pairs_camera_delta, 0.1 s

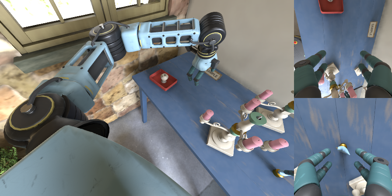R 588 287 441, 1 59 81, -89 37 -26, 58, tips 19 -37 131, 19 37 131, -19 37 131, -19 -37 131. L 247 -109 517, 30 37 88, 75 -66 2, 80, tips 18 48 131, 19 -48 131, -19 -49 131, -19 48 131. Base. Camera 1421, 0 -59 -81

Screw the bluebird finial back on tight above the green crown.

R: position x=-1 y=+4 z=+7 grip=+1 thumb thumb_x=+0 thumb_y=+0 thumb_z=+0 index index_x=+0 index_y=+0 index_z=+0 middle middle_x=+0 middle_y=+0 middle_z=+0 ring ring_x=+0 ring_y=+0 ring_z=+0 | L: position x=+0 y=+0 z=+0 rotation rx=+0.0 ry=+0.0 rz=+0.1 grip=+1 thumb thumb_x=+0 thumb_y=+0 thumb_z=+0 index index_x=+0 index_y=+0 index_z=+0 middle middle_x=+0 middle_y=+0 middle_z=+0 ring ring_x=+0 ring_y=+0 ring_z=+0 | base forward=+0 left=+0 turn_left=+0.0
